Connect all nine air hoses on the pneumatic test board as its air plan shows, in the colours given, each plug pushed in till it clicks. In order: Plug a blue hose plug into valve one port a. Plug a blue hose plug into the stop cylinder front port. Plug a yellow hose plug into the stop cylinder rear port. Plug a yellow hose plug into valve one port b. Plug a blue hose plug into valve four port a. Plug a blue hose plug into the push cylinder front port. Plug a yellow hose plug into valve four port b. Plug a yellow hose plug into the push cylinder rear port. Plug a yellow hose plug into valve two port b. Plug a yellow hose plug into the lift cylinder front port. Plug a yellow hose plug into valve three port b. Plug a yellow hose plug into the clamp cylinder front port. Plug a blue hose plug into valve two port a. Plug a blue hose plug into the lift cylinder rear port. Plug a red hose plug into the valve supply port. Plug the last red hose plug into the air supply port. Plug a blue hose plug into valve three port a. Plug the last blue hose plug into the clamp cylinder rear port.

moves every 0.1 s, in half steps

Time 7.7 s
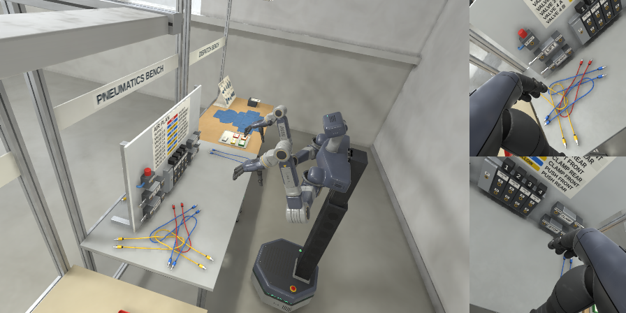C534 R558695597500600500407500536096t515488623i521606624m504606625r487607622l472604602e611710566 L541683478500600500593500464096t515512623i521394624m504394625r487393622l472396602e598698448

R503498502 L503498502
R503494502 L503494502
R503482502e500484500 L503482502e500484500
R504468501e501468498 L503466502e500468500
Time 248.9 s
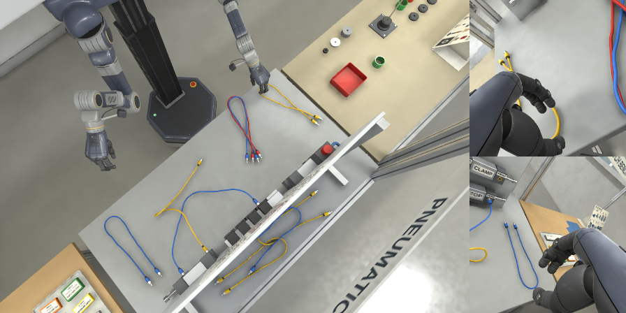C576 R385756308502596472502472404027t515526625i524568626m506568625r490540566l478539560e383783379 L528820416502600497434503575040t515481625i524426625m506426625r490459566l479461559e490773514

L492428508
L490428508
L494454506
hold
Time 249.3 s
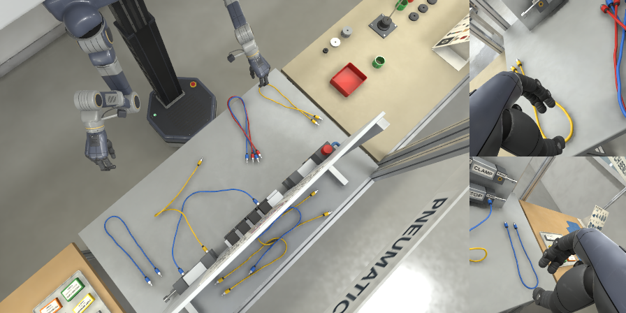C576 R385756308503596472502472404027t515526625i524568626m506568625r490540566l478539560e383783379 L527807418502600497434504575040t515481625i524426625m506426625r490459566l479461559e493770515

hold
hold
hold
hold
R530526506504484498500 L508480516498492498500t500494500i500505500m500504500e502494510
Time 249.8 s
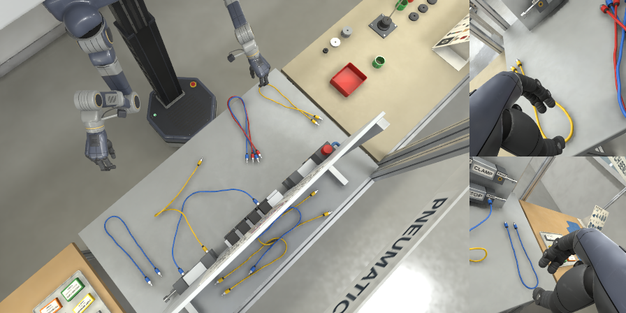C576 R386757308503596473504473404027t515526625i524568626m506568625r490540566l478539560e383783379 L527806418502600497433503575040t515481625i524426625m506426625r490459566l479461559e493770515

R564552508508470498500 L518460532496484496500
R576562508508464498500 L528446548496476496500m500504500
R576562508508464498500 L532436558496472494500t500499499i499500500m500500501
R576564508508464498500 L534430560496472494500t500493498i499503499m500503499r500500499
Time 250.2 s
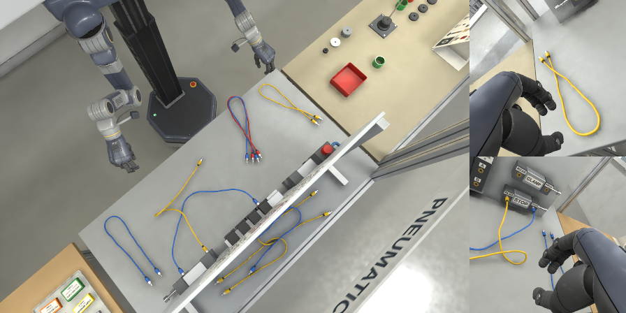C576 R403771309510598481529479407027t515526625i524568626m506568625r490540566l478539560e382787387 L534793429507600495421509561031t515475624i523430625m506429625r490459566l479461559e491769520

R576562508508464498500 L534430560496472494500t500499500i500502500m500503500r500500501
R576562508510464498500 L534430558496474494500t500493499i500503500m500504499r500500499e504480520
R576562508510464500500 L534430558498474494500t501486497i500507499m500507498r500500497l500500498e512476520
R576562508508464500500 L534430560498474494500t500502500i500499500m500499500r500500501l500500501e514474516
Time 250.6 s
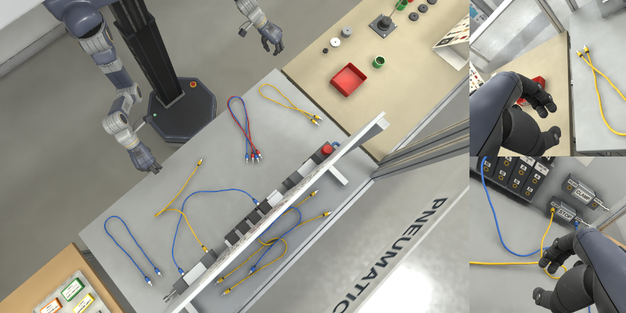C576 R420785311514599492554486417027t515526625i524568626m506568625r490540566l478539560e382788392 L542778441513599494411514543014t516465622i523436624m506435624r490459564l478461558e491765524

R576564508508464500500 L534432560498476494500i500498500m500498501r500500501e514474516
R578564508508464502500 L534430558498476494500t499510502i500496501e518470516
R578562506508464502500 L534430558498476494500e520468514
R578562506508464502500 L532430558498476494500e520464514
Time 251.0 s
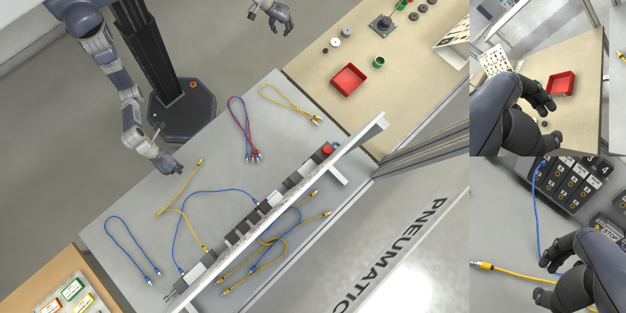C576 R438799313513599503575492434027t515526625i524568626m506568625r490540566l478539560e384787390 L550763454518598494405519526027t515474624i523432625m506432625r490460566l478461560e495759528

R576562508508464502500 L530436554500478494500
R572558508506466502500 L518458534500486496500
R562550506506472504500
R538528502504484502500 L498498502
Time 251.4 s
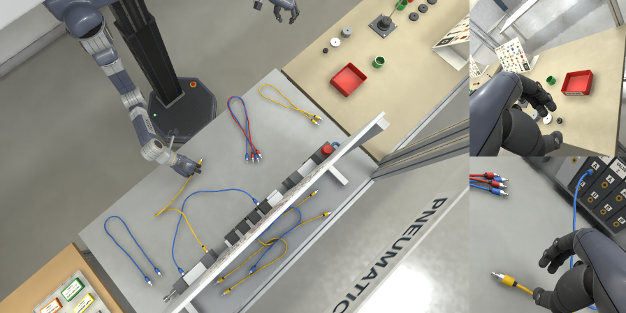C576 R453811315508599512588498453027t515526625i524568626m506568625r490540566l478539560e388784383 L554756460520598496404521518027t515474624i523432625m506432625r490460566l478461560e497754530

R510508500500494500500
hold
hold
hold
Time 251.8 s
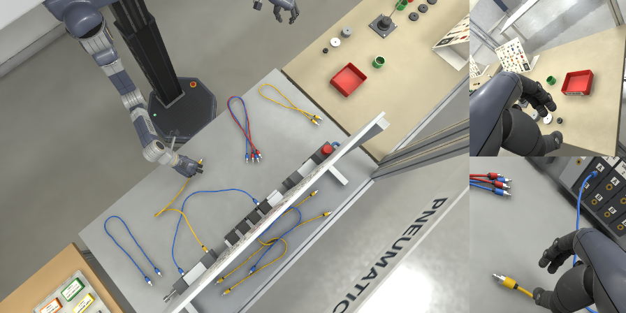C576 R453812315508599511589498454027t515526625i524568626m506568625r490540566l478539560e389784383 L554756460520598496404521518027t515474624i523432625m506432625r490460566l478461560e497754530

R498498500
R500498500
R502498498
hold
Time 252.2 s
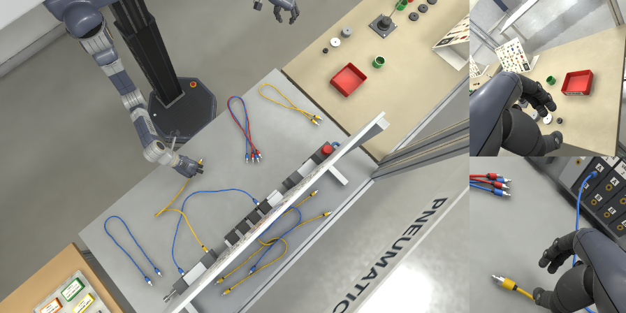C576 R454811314508599511589498454027t515526625i524568626m506568625r490540566l478539560e389784382 L554756460520598496404521518027t515474624i523432625m506432625r490460566l478461560e497754530

hold
R498498502
hold
R500512510
R506534526
R510552536
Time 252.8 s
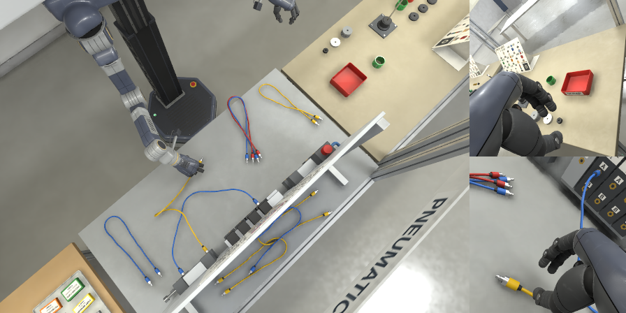C576 R455815317508599511589498454027t515526625i524568626m506568625r490540566l478539560e388785385 L554756460520598496404521518027t515474624i523432625m506432625r490460566l478461560e497754530

R510556534
R508552526
R504544514
R500534506
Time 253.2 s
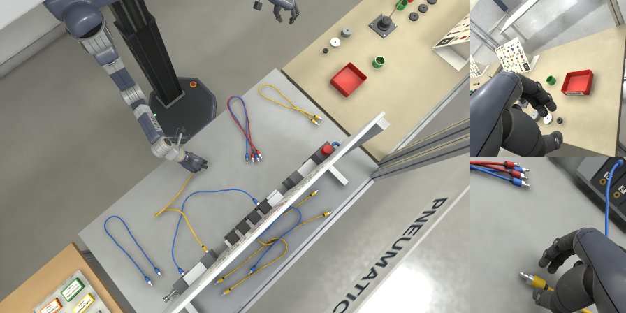C576 R457826323508599511589498454027t515526625i524568626m506568625r490540566l478539560e387787390 L554756460520598496404521518027t515474624i523432625m506432625r490460566l478461560e497754530

R498524502
R496516500
hold
hold
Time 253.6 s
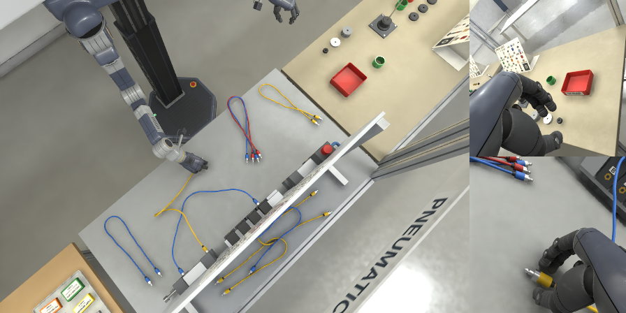C576 R457830323509599511589497454026t515526625i524568626m506568625r490540566l478539560e386787391 L554756460520598496404521518027t515474624i523432625m506432625r490460566l478461560e497754530

hold
Rt500505500i500495500m500496500
Rm500495500
Rt500506500i500494500
Rt500505500i500494500m500495500
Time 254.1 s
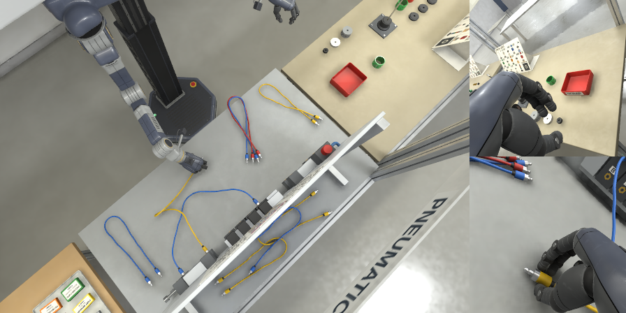C576 R457830323509599511589497454017t515531625i524563626m506564625r490540566l478539560e386787391 L554756460520598496404521518027t515474624i523432625m506432625r490460566l478461560e497754530

Rt500505500i500494500m500495500
Rt500505500i500494500m500495500
Rt500500499i499499499m500495500
Rt501510497i499494498m500497499r500500499l500500499
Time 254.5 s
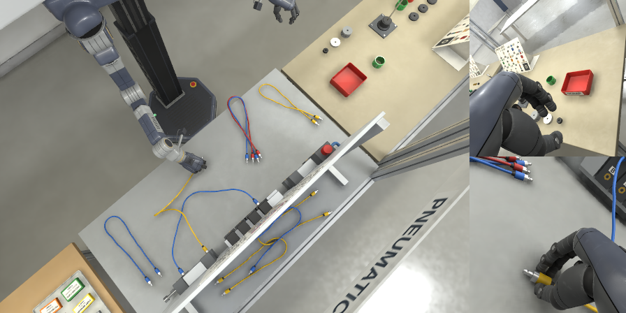C576 R457830323509599511589497454012t515532625i524559626m506559626r490540566l478539560e386787391 L554756460520598496404521518027t515474624i523432625m506432625r490460566l478461560e497754530

R498500500t502520492i498490496m499493496r500500497l500500497
R496486498t503529488i498487495m499491494l501500497
R494468494t503527489m499490495r500500497
R492444488t503525490i497487495r500500497l501501498
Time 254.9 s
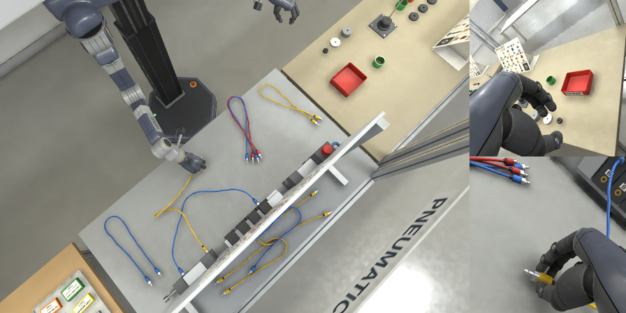C576 R456826322508599511589498454009t514535624i525558625m506560625r490540563l479539557e387787390 L554756460520598496404521518027t515474624i523432625m506432625r490460566l478461560e497754530

R492434486t504525490l501500498
R494454490m500489495r500500497l500500498
R496484498r500500497l500500498
hold
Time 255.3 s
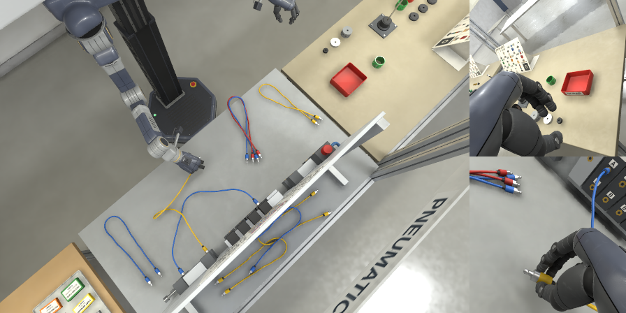C576 R456818320509599511589497454009t514535624i524558625m507559625r490540559l479540554e388786388 L554756460520598496404521518027t515474624i523432625m506432625r490460566l478461560e497754530

R498498500r500501497l500501498
R498492502
R494454506
R490416508r500501499l500501498
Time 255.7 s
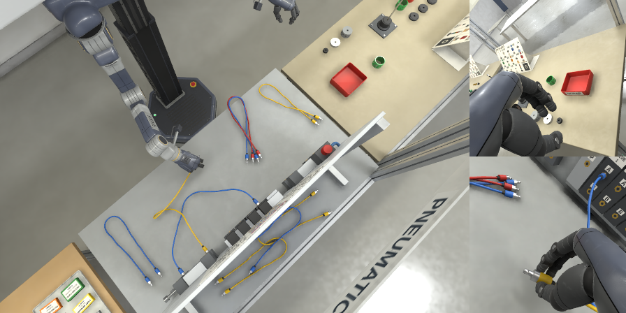C576 R455811321509599511589497454009t514535624i524558625m507559625r490541557l478541552e388786387 L554756460520598496404521518027t515474624i523432625m506432625r490460566l478461560e497754530

R488398510
R488402512
R492438506r499502499
hold
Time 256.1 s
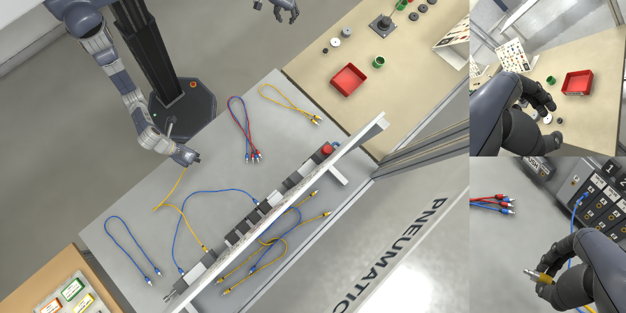C576 R453795322509599511589497454009t514535624i524558625m507559625r490542556l478542551e390784383 L554756460520598496404521518027t515474624i523432625m506432625r490460566l478461560e497754530

R498498500
hold
hold
B506500500
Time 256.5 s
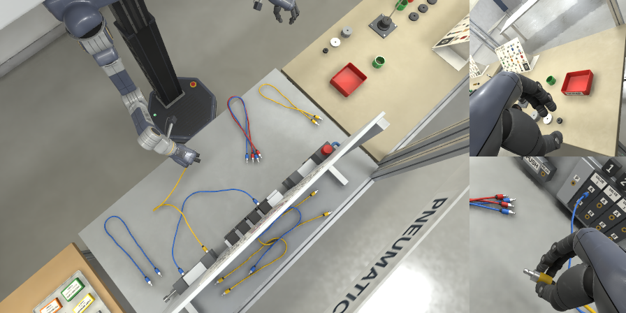C576 R454795322509599511589498454009t514535624i524558625m507559625r490543556l478542551e390784382 L554756460520598496404521518027t515474624i523432625m506432625r490460566l478461560e497754530

B516500500
B526500500
B536500500
B544500500
